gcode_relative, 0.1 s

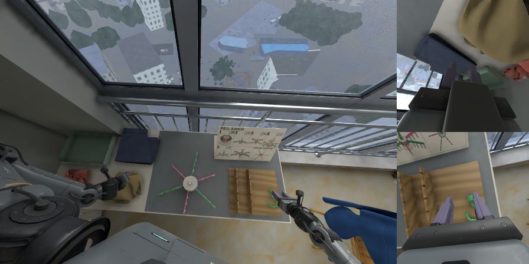R 362 -433 142, 47 16 -87, 31 -95 0, 46. L 112 457 174, 27 33 -91, -77 64 0, 32. Base. Head 22 67. Camera 214 22 1007, 36 15 -92, 37 -93 0

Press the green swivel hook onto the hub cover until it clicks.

T1 G91 G1 X1.6 Y-5.5 Z-13.4 A-0.1 B-0.3 C0.2 S46.3
